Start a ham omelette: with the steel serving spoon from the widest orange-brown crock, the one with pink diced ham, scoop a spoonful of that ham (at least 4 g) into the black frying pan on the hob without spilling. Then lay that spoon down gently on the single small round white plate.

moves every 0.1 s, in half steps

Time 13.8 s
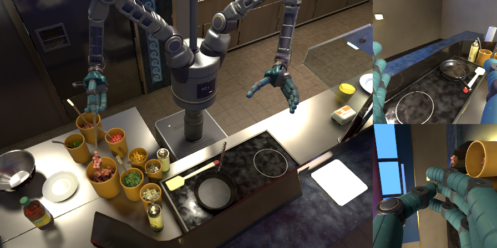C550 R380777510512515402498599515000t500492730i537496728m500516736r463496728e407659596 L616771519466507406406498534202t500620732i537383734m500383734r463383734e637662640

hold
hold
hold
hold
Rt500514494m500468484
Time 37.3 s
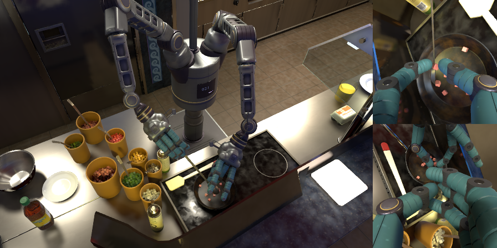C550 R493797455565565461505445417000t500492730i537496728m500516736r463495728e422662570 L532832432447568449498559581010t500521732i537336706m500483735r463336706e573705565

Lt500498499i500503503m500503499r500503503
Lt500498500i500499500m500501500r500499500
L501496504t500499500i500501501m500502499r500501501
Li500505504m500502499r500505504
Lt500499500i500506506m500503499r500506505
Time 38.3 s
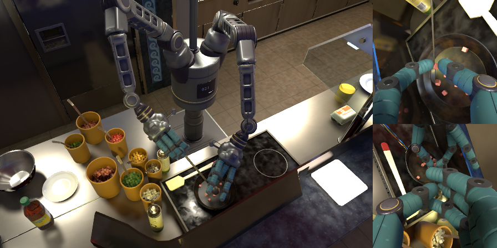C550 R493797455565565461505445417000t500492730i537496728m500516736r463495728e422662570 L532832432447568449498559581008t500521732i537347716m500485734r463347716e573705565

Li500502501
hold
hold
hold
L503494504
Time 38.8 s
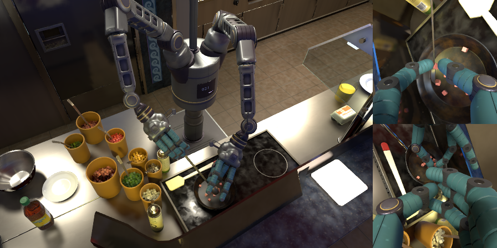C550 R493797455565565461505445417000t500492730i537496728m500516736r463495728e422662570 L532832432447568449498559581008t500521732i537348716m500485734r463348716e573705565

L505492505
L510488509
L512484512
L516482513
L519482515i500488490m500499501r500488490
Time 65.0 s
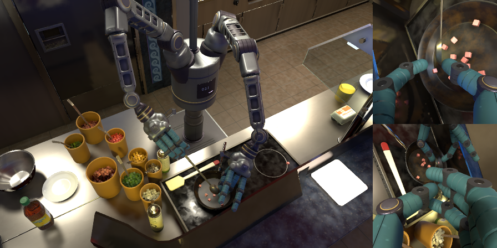C550 R493797455565565461505444417000t500492730i537496728m500516736r463495728e422662570 L545840422447568450499559581028t500529732i537336706m500473734r463336706e577721560

hold
L503496504
hold
hold
hold
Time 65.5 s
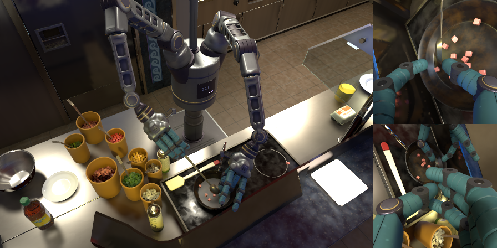C550 R493797455565565461505444417000t500492730i537496728m500516736r463495728e422662570 L545841422447568450499559581028t500529732i537336706m500473734r463336706e577721560

R499488504504504499500 L503492506t500501500m500499500
R497478505508508499500 L505486507
R492460503512510498500 L510478512
R488446504516512497500 L515470520
R478428502522518496500 L521464527e512472510
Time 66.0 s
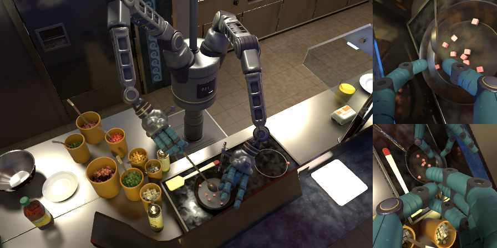C550 R491789455563568462497453412000t500492730i537495728m500516736r463495728e426657573 L547837424447568449498559581030t500530732i537336706m500472734r463336706e578717561

R466416504527522493500 L525456530e519464515
R449408509529526491500 L531450539
R433406511529530491500 L534448545
R416410516527532489500 L537448551
R404414520522530488500 L537450553
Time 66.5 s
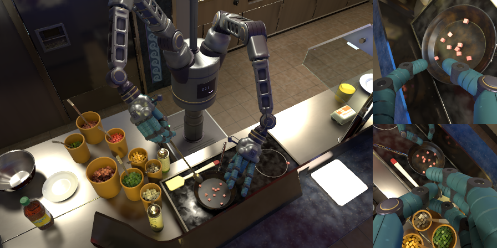C550 R474767458558573464470478407000t500492730i537495728m500516736r463495728e434647585 L556825435448568448498560580030t500530732i537336706m500472734r463336706e585701568

R392420522520530486500 L540450556
R385424525520530485500 L541452560
R379434528518530485500 L544454566
R375442529514530486500 L544456568
R373454529512528488500 L544460566
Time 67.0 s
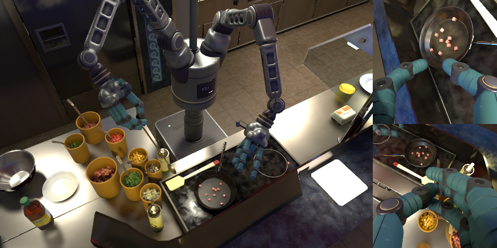C550 R443750464557571459444497417000t500492730i537495728m500516736r463495728e435643595 L567814450448567448498560580030t500530732i537336706m500472734r463336706e592685579

R369464530512526488500 L541464562
R365478531510526488500 L534472555e521474527
R361490529508526488500 L528478544e518480521
R359498532507526491500 L520484533
R359502532503524491500 L512488520
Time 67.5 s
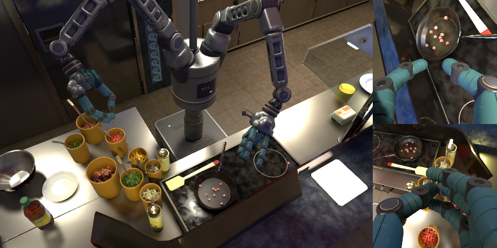C550 R408746471553570452427509433000t500492730i537495728m500516736r463495728e430646594 L574808461448568448498560580030t500530732i537336706m500472734r463336706e597676588

R360510534501522494500 L506494511
R360516534501520494500
R362520533499520496500
R362524533498518498500
R364526535496518499500e439546486
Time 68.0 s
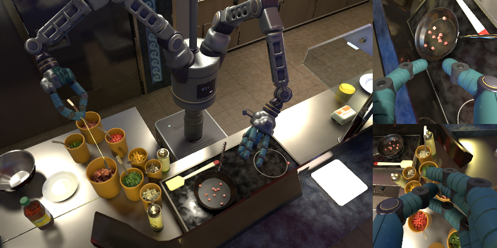C550 R372752478548568444417513445000t500492730i537495728m500516736r463495728e419654589 L574808462447568449499559581030t500530732i537336706m500472734r463336706e597676588

R364528535496518499500
R364530535496518501500
R367530530494516501500
R373536529494516501500
R379542530494516499500
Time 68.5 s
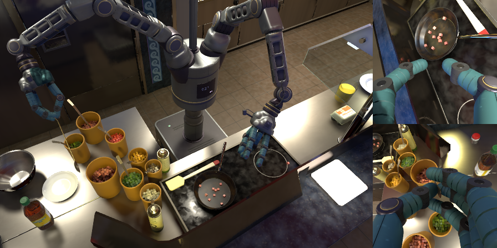C550 R338761486541566437411514456000t500492730i537495728m500516736r463495728e401668586 L574808462447568449499559581030t500530732i537336706m500472734r463336706e597676588

R388552531492516501500
R398560531492514501500
R410570531490514500500
R420576530490512500500
R430578528488512500500
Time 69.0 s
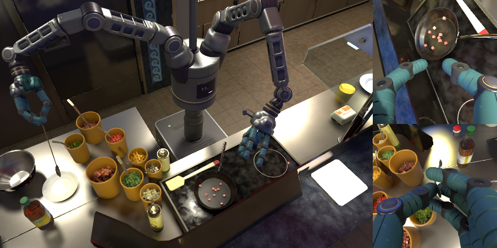C550 R313778493536562430408513464000t500492730i537495728m500516736r463495728e385687586 L574808462447568449499559581030t500530732i537336706m500472734r463336706e597676588

R439572524490510500500 L501496504
R453562522492508501500
R463548518494508501500
R475530510494506501500
R485516509
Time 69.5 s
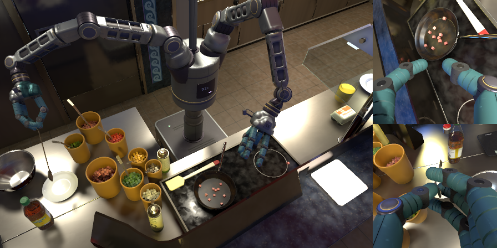C550 R302792496533557425406512468000t500492730i537495728m500516736r463495728e376702589 L574808462447568450499559581030t500530732i537336706m500472734r463336706e598676588

R495506505
R499498504498502502500
hold
hold
R502494502500502500500
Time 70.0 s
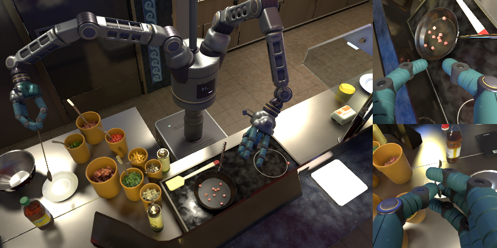C550 R302792497532557425406511468000t500492730i537495728m500516736r463495728e375702590 L574808462447568450499559581030t500530732i537336706m500472734r463336706e598676588

hold
L503496504500498500500t500498500i500501501m500502500r500501501
L507498507500496502500t500498499i500505504r500505505
L514498512503492504500i500501501m500501500r500500501
R501496504 L523502516503486504500t500501500i500499499r500499499
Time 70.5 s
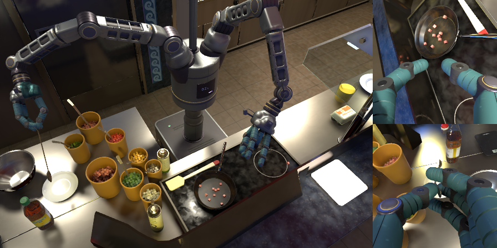C550 R302792496531558425406511469000t500492730i537495728m500516736r463495728e376701589 L576808463448568448494558581026t500528731i537338708m500474734r463337708e598675589

L530502521505482505500t500501500
L539506528507476507500r500498498
L547506529508472509500r500494494
L552510532508468511500r500494494
L552510532508466511500
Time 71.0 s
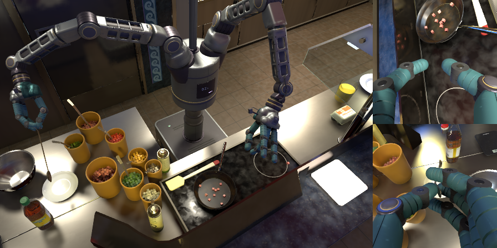C550 R302793496532558425406511469000t500492730i537495728m500516736r463495728e376701589 L588811469457568440469551580027t500529731i537336707m500474734r463340710e602671594

L552510530510466511500r500494495
L551514528510466511500
L551514526510466511500
L551516526510466511500r500496497
L551516524510466509500
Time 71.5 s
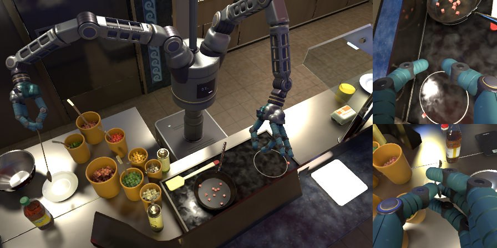C550 R302793496532558425406511469000t500492730i537495728m500516736r463495728e376702589 L601816475470569434440540569027t500529731i537336707m500474734r463336707e607668599

L551518524510466509500r500499499
L548518522510466511500
L548520520510466511500
L548520518510466509500r500501501
L545522517510466509500
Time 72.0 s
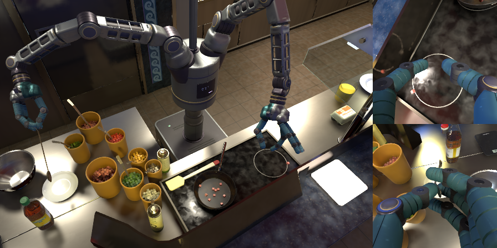C550 R302792496531558424406511469000t500492730i537495728m500516736r463495728e376702589 L615822480484573433418528550027t500529731i537336707m500474734r463335706e609668601

L545522517510466509500
L547524514510466509500
L549524512510466509500e491510483
L548524510508464511500
L546524508508464511500
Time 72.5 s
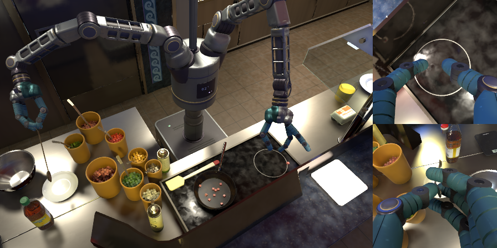C550 R302792496531558424406511469000t500492730i537495728m500516736r463495728e376701589 L627829483497577437404515523027t500529731i537336707m500474734r463336706e609670599

L546528508510466509500
L544530507510466509500
L543528503510466509500
L545530503510464509500
L543530501508466509500
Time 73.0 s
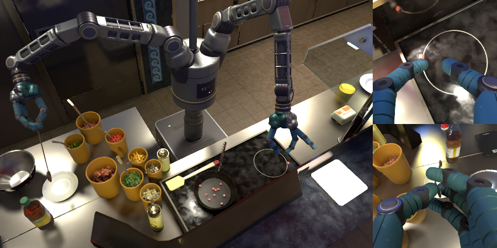C550 R302793496531558425406511469000t500492730i537495728m500516736r463495728e376702589 L639838484509583445400505492027t500529731i537336707m500474734r463336706e613675596

L539530502508470509500
L535522500505474507500
L529518501505480505500
L518514501503486504500
L512508500502490502500
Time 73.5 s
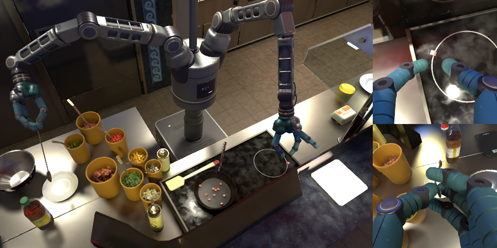C550 R302792496531558425406511469000t500492730i537495728m500516736r463495728e376702589 L646845483513587452404500473027t500529731i537336707m500474734r463336706e618682593

L506502501500494500500
hold
hold
hold
hold
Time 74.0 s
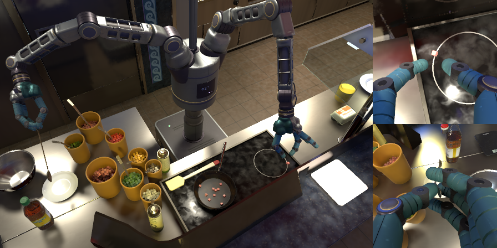C550 R302793496531558424406511469000t500492730i537495728m500516736r463495728e376702589 L647845483514587452404500471027t500529731i537336707m500474734r463336706e617682592

hold
hold
L500498502
hold
hold
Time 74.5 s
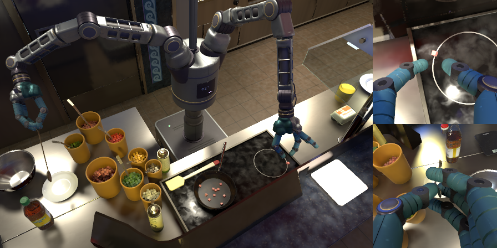C550 R302793496531558425406511469000t500492730i537495728m500516736r463495728e376702589 L647845483515587452404500471027t500529731i537336707m500474734r463336706e616682592

hold
hold
L502498498
L503502495
L505504493
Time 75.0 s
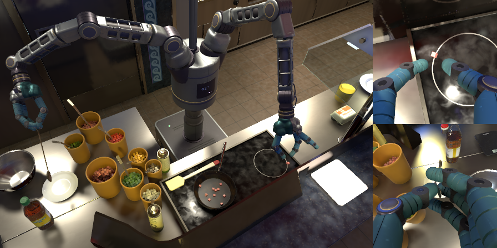C550 R302793496531558424406511469000t500492730i537495728m500516736r463495728e376702589 L647846482514587452404500471027t500529731i537336707m500474734r463336706e617683592

L505504495
L503504493
L503504493
L503504493t500499500i500504504m500502500r500503503
L503504495t500501500i500500499m500500501r500501500
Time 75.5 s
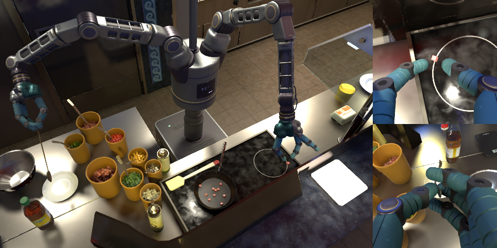C550 R302793496531558425406511469000t500492730i537495728m500516736r463495728e376702589 L648848480514587452404500471027t500529731i537337708m500474734r463337708e618686590

L503506495t500499500i500503503m500502500r500502502
L503506495i500498498m500499500r500498498
L503504495i500494495
L503504493i500495496
L503504493
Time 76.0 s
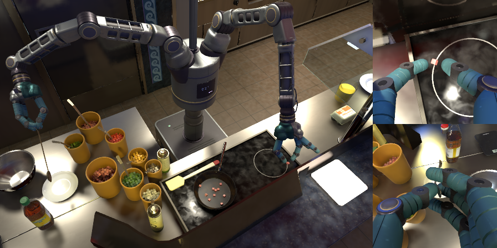C550 R302793496531558424406511469000t500492730i537495728m500516736r463495728e376702589 L648850478514587452404500471027t500529731i537335706m500474734r463339710e619688589

L503506495r500496496
L504506497
L504506497m500501500r500495495
L504506497
L503506495
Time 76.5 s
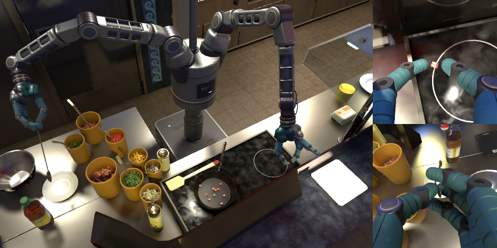C550 R302793496531558425406511469000t500492730i537495728m500516736r463495728e376702589 L649853476514587452404500471026t500529731i537337708m500474734r463339710e620691587

L502506498i500500499m500502499r500497497
L500508500t500499500i500502502r500500499
L500508502t500500501i500499499r500497497
L501496504t500500501i500498498m500501500r500497498
L503496504t500501500i500500499m500501500r500497497
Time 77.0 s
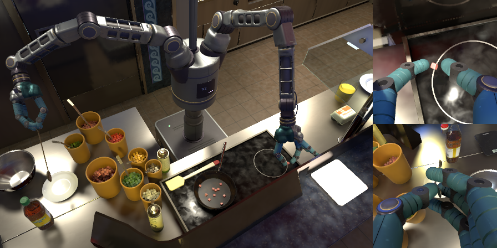C550 R302793496531558424406511469000t500492730i537495728m500516736r463495728e376702589 L649854476514586452404500471024t500528732i537341711m500476734r463341711e620692587

Lt500500499i500501501m500501500r500499499
Lt500499499i500500499m500501500r500502502
Li500498498m500501500r500506504
Lr500504503
Li500505503m500501500
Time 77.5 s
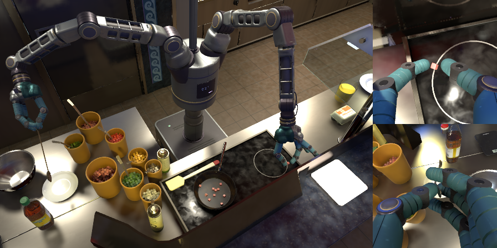C550 R302793496531558424406511469000t500492730i537495728m500516736r463495728e376702589 L649854475514587452404500471022t500527731i537343713m500477734r463346715e620692586

Li500507505m500501500r500503503
L501496504t500501501i500492493m500499501r500491492
Lt500496501m500503501
Lt500490501r500491492
Lm500505500
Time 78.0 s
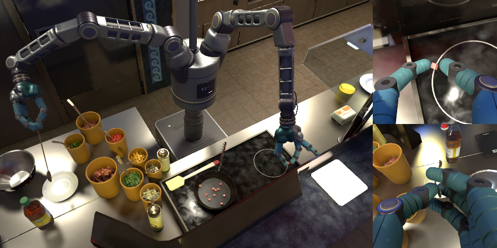C550 R302793496531558424406511469000t500492730i537495728m500516736r463495728e376702589 L649854475514586452404500471014t500522732i537337707m500480735r463337707e619692586

Lt500495500m500505500
Lt500499499i500500501m500503499r500501501
Lt500498499i500506505m500504499r500506506
Li500509507m500503499r500509508
Li500509508r500509507
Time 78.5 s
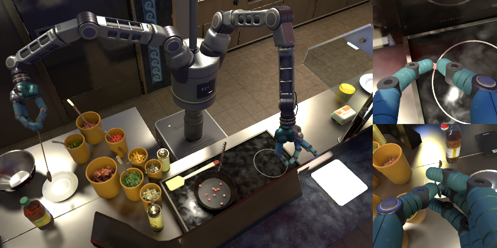C550 R302793496531558424406511469000t500492730i537495728m500516736r463495728e376702589 L649854476514587452404500471005t500518731i537343712m500485734r463342713e620692587

Li500508506r500504503
Li500507505r500504503
Li500502501r500505504
Lt500501501i500487489m500499501r500490492
L500494502t500499500i500491493m500501500r500493494
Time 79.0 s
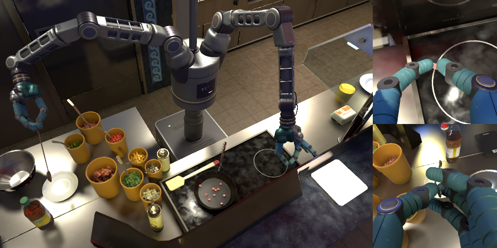C550 R302793496531558424406511469000t500492730i537495728m500516736r463495728e376702589 L649854476515587452404500471005t500518731i537343712m500484734r463343713e620692586

L499492504t500499500i500499499r500499499
L497486505i500506505m500503499r500504503
L495480505t500500501i500495496m500500501r500494495
L495472505m500499501
L493468505
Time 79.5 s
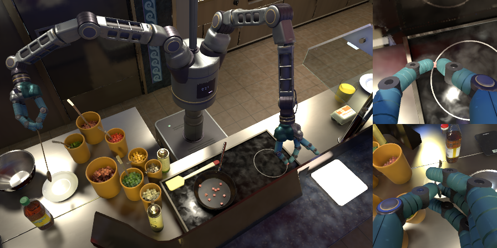C550 R302793496531558424406511469000t500492730i537495728m500516736r463495728e376702589 L648850476515586452404500471004t500518732i537338708m500485735r463337708e619689588

L493462505i500497497
L489462508
L493472507
L496486503
hold
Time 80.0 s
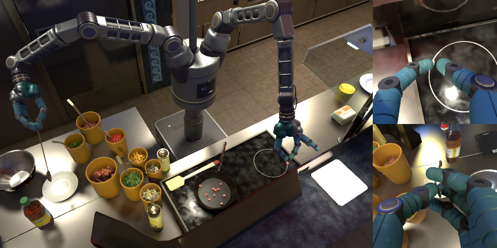C550 R302793497531558424406511469000t500492730i537495728m500516736r463495728e376702589 L646844477515586452404500471004t500518732i537336706m500485735r463336707e618684591

hold
hold
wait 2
L501496504
hold
L501496504
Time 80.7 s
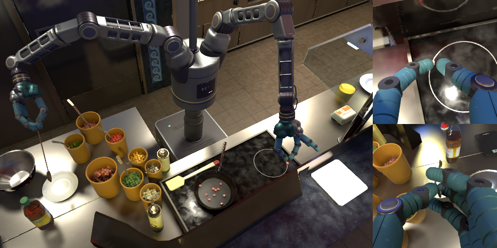C550 R302793496531558424406511469000t500492730i537495728m500516736r463495728e376702589 L646844477514587452404500471004t500518732i537336706m500485735r463336707e618685591

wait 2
Lt500503501m500497501
Lt500519505m500477506
Lt500556510m500443509
Lt500578505m500428505
Lt500580495m500426495
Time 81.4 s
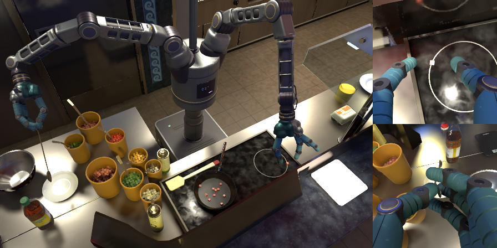C550 R302793496531558424406511469000t500492730i537495728m500516736r463495728e376702589 L646844477514587452404500471100t500563742i537336706m500435744r463336707e618685591

Lt500549493
Lt500527493m500473493
Lt500514495m500488496
Rt500512494m500469483 Lt500510496
Rt500513494m500468483
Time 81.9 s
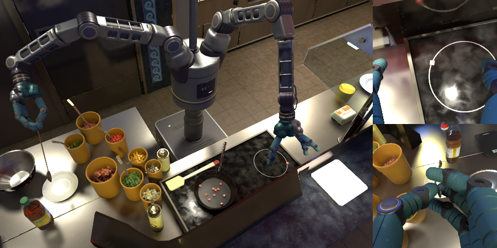C550 R302793496531558424406511469000t500492730i537495728m500516735r463495728e376702589 L646844477514587452404500471202t500616733i537336706m500384735r463336707e618685591

Lt500495498m500502499
L504500501504496501500t500488499m500509499
L506504501511494504500m500511499
L506506499513494504500t500491500m500511500
L508506501511492504500t500494500m500512500
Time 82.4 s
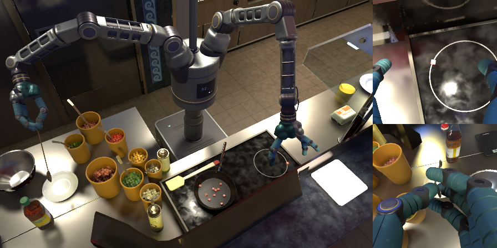C550 R302793496532558425406511469000t500492730i537495728m500516735r463495728e375702589 L647845477515590458405500468182t500606732i537336706m500396734r463336707e622688591

L506506501509492505500t500494500m500512500
L506504501511494504500t500494500m500512500e524530496
L506504499511494504500t500494499m500512500
L506504501509494505500t500493499m500512500
L502502502505496503500t500492499m500512500
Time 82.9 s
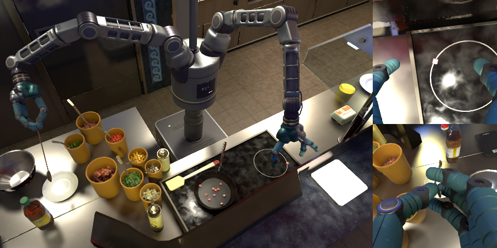C550 R302793496531558425406511469000t500492730i537495728m500516735r463495728e375702589 L648847476513594468408500462154t500596732i537336706m500414734r463336707e627694590

Lt500492500m500512500
Lt500491500m500512500
Lt500491500m500512500
Lt500490500m500512500
Lt500490500m500512500
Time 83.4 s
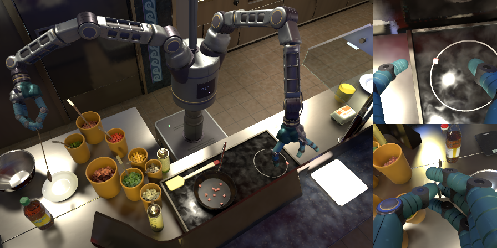C550 R302793496531558424406511469000t500492730i537495728m500516735r463495728e376702589 L648848477513594469408500461126t500586732i537336706m500431734r463336707e627695590

Lt500490500m500512500
Lt500490500m500512500
Lt500490500m500512499
Lt500490500m500512492
Lt500488500m500512485
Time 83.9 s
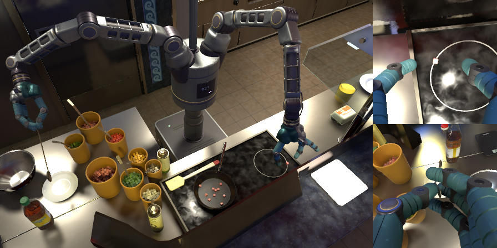C550 R302793496531558424406511469000t500492730i537495728m500516735r463495728e376702589 L648848477513594469408500461090t500570732i537336706m500452732r463336707e627695590

Lt500488500m500512478
Lt500488500m500511484
Lt500488500m500510492
Lt500488493m500510498
Lt500488487m500506500
